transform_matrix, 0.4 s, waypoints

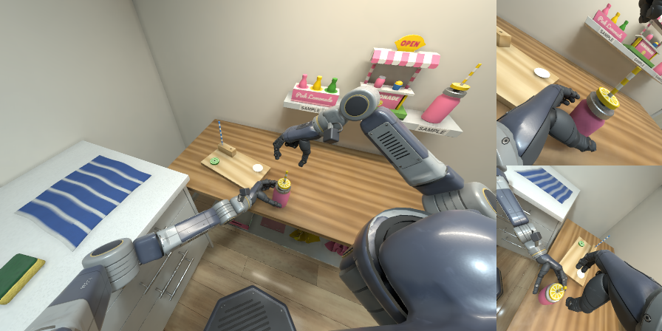R 429 -279 262, -3 3 -100, 76 65 0, 62, tips 15 8 124, 24 85 126, 6 85 125, -10 41 64, -22 39 58. L 432 -263 64, -30 -89 -35, -95 32 0, 92, tips 16 7 124, 21 -101 126, 4 -100 125, -12 -101 122, -28 -100 104. Base. Head -19 47. Camera 109 -28 639, 65 -22 -73, -32 -95 0
right matrix: -0.653 0.756 -0.030 0.429 0.756 0.654 0.034 -0.279 0.045 -0.001 -0.999 0.262; gripper: 0.062; thumb: 0.015 0.008 0.124; index: 0.024 0.085 0.126; middle: 0.006 0.085 0.125; ring: -0.010 0.041 0.064; little: -0.022 0.039 0.058
left matrix: -0.107 -0.947 -0.303 0.432 -0.329 0.321 -0.888 -0.263 0.938 0.004 -0.346 0.064; gripper: 0.092; thumb: 0.016 0.007 0.124; index: 0.021 -0.101 0.126; middle: 0.004 -0.100 0.125; ring: -0.012 -0.101 0.122; little: -0.028 -0.100 0.104
base: 0.000 0.000 0.000
head: -0.330 0.814

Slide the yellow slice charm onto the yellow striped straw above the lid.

right matrix: -0.654 0.756 -0.031 0.430 0.755 0.654 0.035 -0.279 0.047 -0.001 -0.999 0.262; thumb: 0.015 0.009 0.124; ring: -0.010 0.040 0.066; little: -0.021 0.039 0.060
left matrix: -0.108 -0.946 -0.305 0.448 -0.328 0.323 -0.888 -0.215 0.938 0.005 -0.346 0.082; thumb: 0.015 0.007 0.124; index: 0.021 -0.101 0.125; ring: -0.012 -0.100 0.122
base: 0.000 0.000 0.001
